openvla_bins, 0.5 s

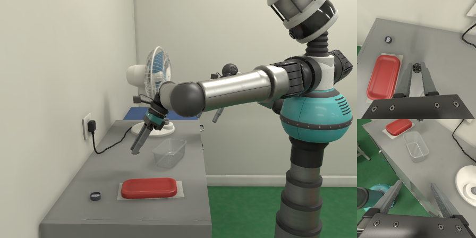R 119 -7 1285, -46 87 -18, -68 -21 70, 80. L -149 102 1045, -52 85 8, -31 -27 91, 22. Camera 498, -1 -95 -30

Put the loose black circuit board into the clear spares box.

128 128 128 128 128 128 255 177 108 164 131 220 147 54
